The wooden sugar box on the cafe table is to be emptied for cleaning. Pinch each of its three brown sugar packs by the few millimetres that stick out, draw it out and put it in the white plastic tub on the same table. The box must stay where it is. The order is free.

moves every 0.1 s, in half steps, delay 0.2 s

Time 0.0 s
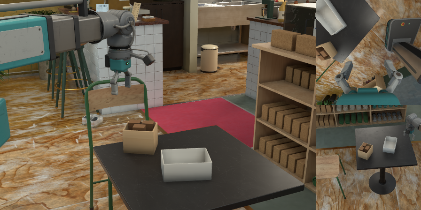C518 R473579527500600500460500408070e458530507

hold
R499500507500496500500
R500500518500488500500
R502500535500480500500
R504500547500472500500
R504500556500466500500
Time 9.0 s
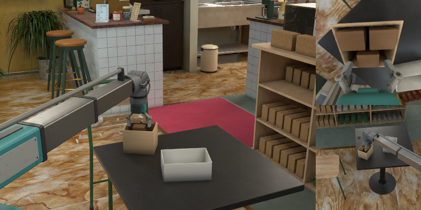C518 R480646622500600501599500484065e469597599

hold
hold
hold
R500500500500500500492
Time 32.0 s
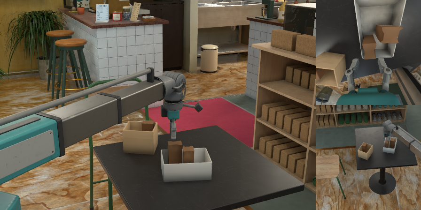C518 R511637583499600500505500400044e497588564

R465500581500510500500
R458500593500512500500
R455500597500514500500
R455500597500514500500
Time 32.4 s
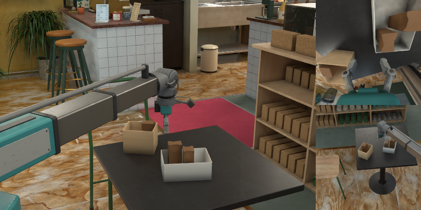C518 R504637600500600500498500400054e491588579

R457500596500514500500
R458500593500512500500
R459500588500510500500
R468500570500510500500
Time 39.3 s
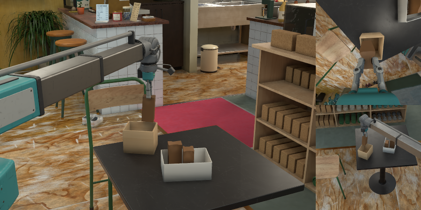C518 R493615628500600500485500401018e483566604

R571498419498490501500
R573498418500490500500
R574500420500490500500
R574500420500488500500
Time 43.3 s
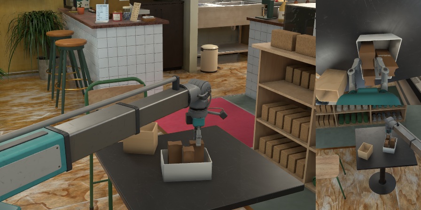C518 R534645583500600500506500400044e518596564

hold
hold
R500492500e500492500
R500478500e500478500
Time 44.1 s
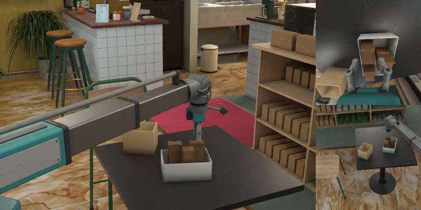C518 R534638583500600500506500400044e518589564

R500442500e500456500
R500442500e501456502
R500444500e501456502
R500446500e501456502
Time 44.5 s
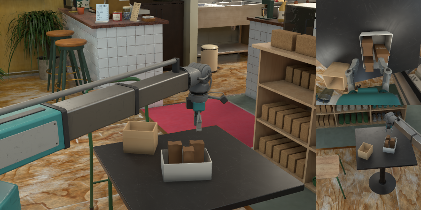C518 R534628583500600500506500400044e518579564

R500458500e501458502
R500476500e500476500
hold
hold
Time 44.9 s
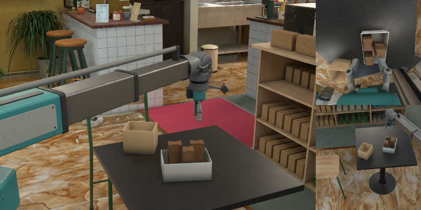C518 R534619583500600500506500400044e518571564

hold
hold
hold
hold
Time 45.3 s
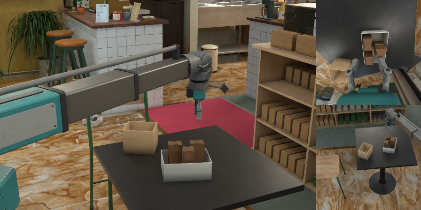C518 R534620583500600500506500400044e518571564

hold
hold
hold
hold
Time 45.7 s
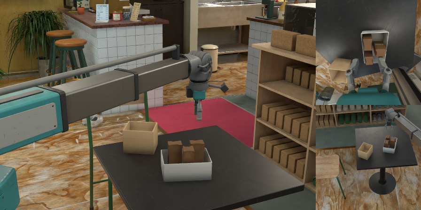C518 R534620583500600500506500400044e518571564

hold
hold
hold
hold
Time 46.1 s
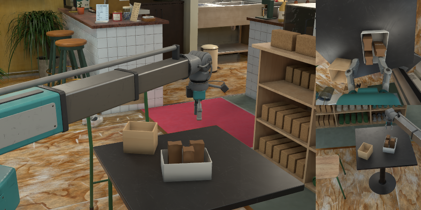C518 R534620583500600500506500400044e518571564

done
